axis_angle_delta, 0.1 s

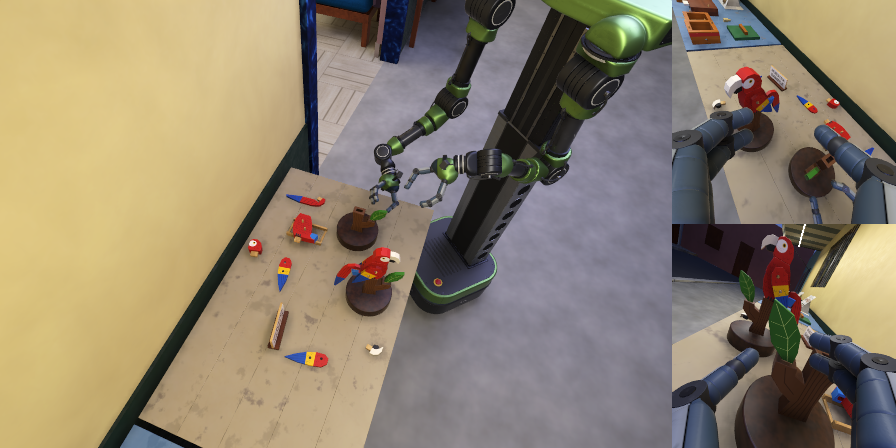R 535 14 161, 68 73 0, 62 -58 52, 49, tips 0 -33 145, 12 33 147, -12 32 146. L 527 172 396, 86 10 -50, 19 -97 13, 59, tips 0 39 145, 12 -38 147, -12 -38 147. Base. Camera 1112 790 1366, -26 -52 -82, -91 41 2

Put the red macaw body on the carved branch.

right position: 0.1 -0.1 0.2; rotation: -0.60 -0.73 0.33 0.7; gripper: 5.1; thumb: 0.0 -0.3 0.0; index: 0.0 0.2 0.0; middle: 0.0 0.3 0.0
left gripper: 5.9; thumb: 0.0 0.0 0.0; index: 0.0 0.0 0.0; middle: 0.0 0.0 0.0
base: 0.0 0.0 0.0
